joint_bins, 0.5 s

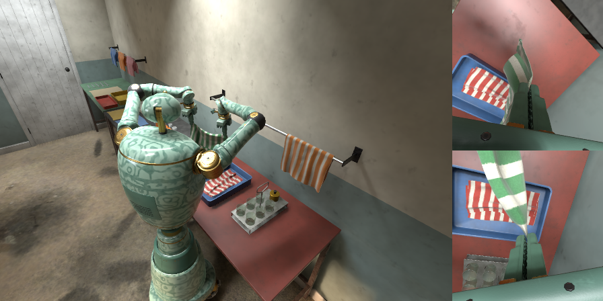R joints 119 24 -103 93 -106 100 -55, 495 -94 382, 14 0 -99, 99 0 14, 2. L joints 130 30 -117 96 -94 92 -60, 494 152 400, 14 0 -99, 99 1 14, 2. Torso joints 400. Base. Camera -653 -638 1084, 76 35 -55, 43 -90 2

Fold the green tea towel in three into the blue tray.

128 127 128 128 128 128 128 13 128 129 128 128 128 128 128 0 128 128 129 131
